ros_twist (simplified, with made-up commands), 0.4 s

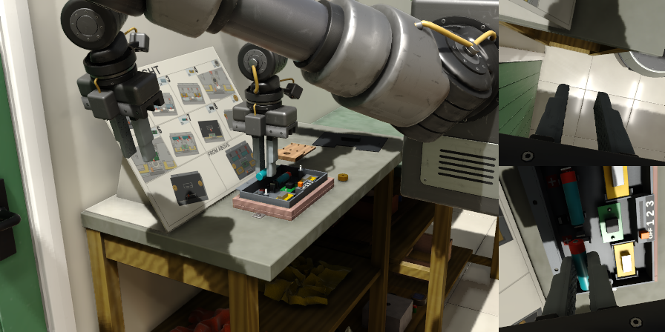R 453 29 62, 0 0 -100, -100 -9 0, 13. L 474 329 186, 2 -26 -97, -100 -5 0, 27. Base. Camera -169 944 486, 55 -76 -35, -82 -58 -3

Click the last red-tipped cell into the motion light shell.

right_twist: {linear: {x: -0.006, y: 0.015, z: -0.027}, angular: {x: 0.00, y: 0.00, z: -0.03}}
right_gripper: {position: 0.007}
left_twist: {linear: {x: 0.000, y: 0.000, z: 0.000}, angular: {x: 0.00, y: 0.00, z: 0.00}}
left_gripper: {position: 0.027}
cmd_vel: {linear: {x: 0.000, y: 0.000}, angular: {z: 0.000}}
